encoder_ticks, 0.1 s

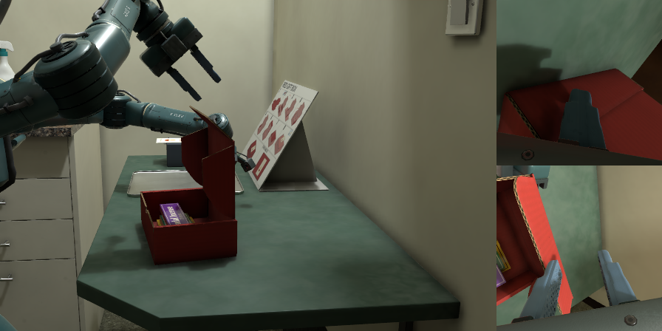R joints 111 11 -70 87 70 -98 -26, 518 25 1104, 66 11 -75, 74 12 67, 41. L joints 88 39 -93 73 -42 63 -145, 553 97 851, -4 -78 -63, 28 -61 74, 0. Torso joints 244. Base. Camera 467 -985 1185, 13 96 -23, 99 -13 1
3307,2171,1248,3041,2850,938,1751,41,3046,2494,986,2882,1571,2763,394,0,244,0,0,2048

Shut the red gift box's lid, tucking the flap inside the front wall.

3299,2071,1243,2853,2911,913,1680,41,3047,2494,986,2883,1571,2762,395,0,244,0,0,2048
